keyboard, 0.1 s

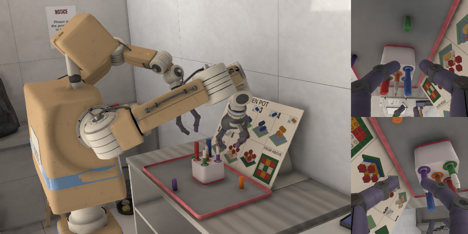R 160 483 1284, -9 90 44, -99 -2 -15, 29, tips 0 -23 146, 0 23 147. L 29 482 1480, 24 91 -33, 80 0 59, 25, tips 0 21 146, 0 -20 147. Base. Camera 1439, -2 27 96, 100 7 0

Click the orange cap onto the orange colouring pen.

R> d8 f13 s11 k1 e3
